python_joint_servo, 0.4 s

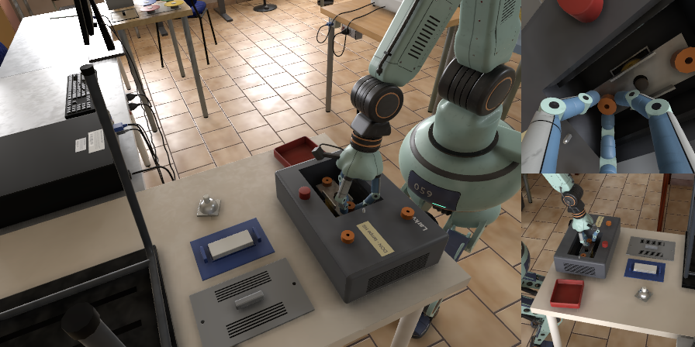R joints 11 1 136 15 20 151, 341 -59 76, 21 1 -98, -98 -7 -21, 23, tips 0 -21 147, 16 9 147, -16 9 147. Torso joints 138. Base. Camera 825 254 664, -46 -60 -65, -74 67 -9
arm.servo_j([0.200, 0.020, 2.376, 0.265, 0.351, 2.641])
arm.gripper.move(0.023)
arm.move_thumb(0.000, -0.021, 0.147)
arm.move_index(0.016, 0.009, 0.147)
arm.move_middle(-0.016, 0.009, 0.147)
torso.move(0.138)
base.move(0.000, 0.000, 0.000)

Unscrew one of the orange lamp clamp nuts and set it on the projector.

arm.servo_j([0.268, 0.048, 2.337, 0.472, 0.449, 1.937])
arm.gripper.move(0.005)
arm.move_thumb(0.000, -0.011, 0.143)
arm.move_index(0.006, 0.004, 0.141)
arm.move_middle(-0.006, 0.004, 0.141)
